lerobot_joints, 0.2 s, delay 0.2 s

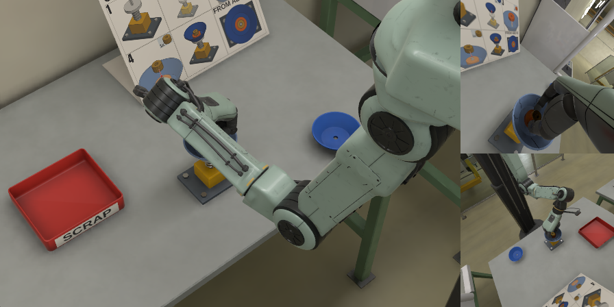R joints 4 15 93 -39 -107 84, 558 -155 146, 1 0 -100, -16 -99 0, 11, tips 19 35 149, 21 78 150, 8 52 89, -13 49 79. Torso joints 828. Base. Camera -127 683 1442, 37 -50 -78, -81 -59 -1
{"j1.pos": 3.6, "j2.pos": 14.7, "j3.pos": 93.0, "j4.pos": -38.8, "j5.pos": -106.9, "j6.pos": 83.7, "grip.pos": 10, "thumb_x.pos": 18.5, "thumb_y.pos": 35.0, "thumb_z.pos": 148.8, "index_x.pos": 20.7, "index_y.pos": 77.6, "index_z.pos": 150.1, "middle_x.pos": 7.8, "middle_y.pos": 52.5, "middle_z.pos": 89.0, "ring_x.pos": -13.2, "ring_y.pos": 48.7, "ring_z.pos": 79.3, "t1.pos": 828.4, "forward.pos": 0.0, "left.pos": 0.0, "turn_left.pos": 0.0}

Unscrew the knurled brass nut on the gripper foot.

{"j1.pos": 7.6, "j2.pos": 5.4, "j3.pos": 105.2, "j4.pos": -29.7, "j5.pos": -88.0, "j6.pos": 50.4, "grip.pos": 0, "thumb_x.pos": 20.8, "thumb_y.pos": 51.7, "thumb_z.pos": 144.7, "index_x.pos": 22.6, "index_y.pos": 64.1, "index_z.pos": 146.1, "middle_x.pos": 7.9, "middle_y.pos": 52.7, "middle_z.pos": 82.3, "ring_x.pos": -13.2, "ring_y.pos": 48.8, "ring_z.pos": 74.4, "t1.pos": 828.4, "forward.pos": 0.0, "left.pos": 0.0, "turn_left.pos": 0.0}
